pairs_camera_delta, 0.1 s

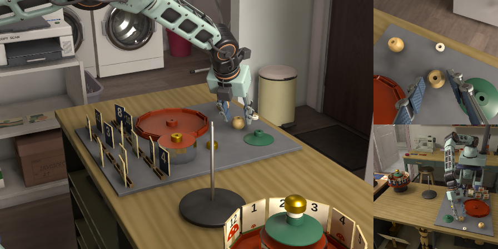R 137 -24 1368, 21 57 79, 93 14 -35, 49. Base. Camera 582, -3 -91 -40

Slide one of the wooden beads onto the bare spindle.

position x=+3 y=+8 z=+9 rotation rx=+0.0 ry=+0.1 rz=+0.0 | base forward=+0 left=+0 turn_left=+0.0
